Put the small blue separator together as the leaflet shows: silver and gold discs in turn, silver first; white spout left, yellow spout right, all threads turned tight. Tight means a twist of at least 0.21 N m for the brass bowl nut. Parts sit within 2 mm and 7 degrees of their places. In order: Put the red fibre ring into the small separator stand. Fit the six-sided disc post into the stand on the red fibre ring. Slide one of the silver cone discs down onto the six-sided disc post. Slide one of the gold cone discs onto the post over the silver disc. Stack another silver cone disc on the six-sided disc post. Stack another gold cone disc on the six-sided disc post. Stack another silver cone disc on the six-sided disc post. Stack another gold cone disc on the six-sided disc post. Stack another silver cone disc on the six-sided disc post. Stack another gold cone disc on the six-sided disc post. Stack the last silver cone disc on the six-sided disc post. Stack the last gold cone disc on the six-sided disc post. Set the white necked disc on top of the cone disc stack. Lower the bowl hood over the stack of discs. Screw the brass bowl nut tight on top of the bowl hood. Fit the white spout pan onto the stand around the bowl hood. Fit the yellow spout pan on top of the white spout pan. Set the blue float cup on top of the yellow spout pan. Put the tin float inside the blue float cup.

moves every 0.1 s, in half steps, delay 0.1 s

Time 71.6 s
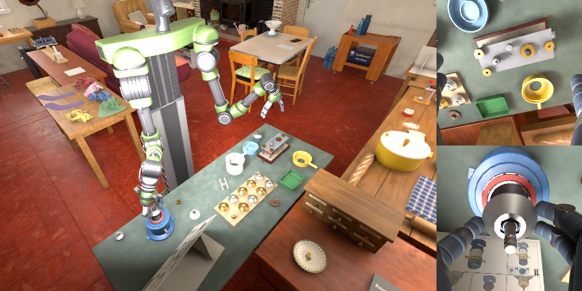C542 R414738402501600501540499592051t500466646i512535647m488533647e398713495 L579705556500600500591500541126t500575645i512426647m488426647e503710560

R499504501500502500500
R499502501499514499500
R499502501499506499500
R499502501500490500500
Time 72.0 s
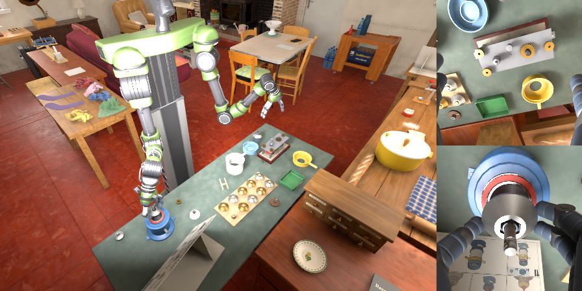C542 R414739402501600501540499591051t500466646i512534647m488533647e398713495 L579705556500600500591500541126t500575645i512426647m488426647e503710560

R497504500500490500500
R497504500500500500500
hold
hold
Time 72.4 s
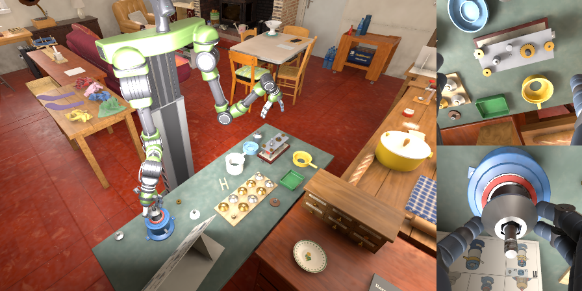C542 R414739402501600501538499592051t500466646i512534647m488533647e398713496 L579705556500600500591500541126t500575645i512426647m488426647e503710560

R500502500500502500500
hold
hold
R499498501
